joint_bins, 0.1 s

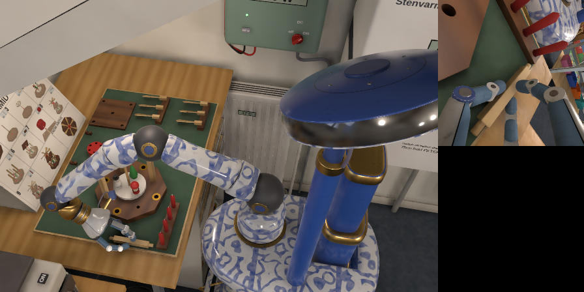R joints 5 61 31 70 -10 101 -94, 442 119 829, -75 0 -66, -32 87 37, 19, tips 0 -17 146, 15 8 147, -15 9 147. Torso joints 448. Base. Camera 52 721 2062, 12 -63 -77, -98 -19 0

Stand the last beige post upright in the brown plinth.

128 128 128 128 128 128 128 15 128 132 126 123 125 126 133 125 126 128 128 128 128
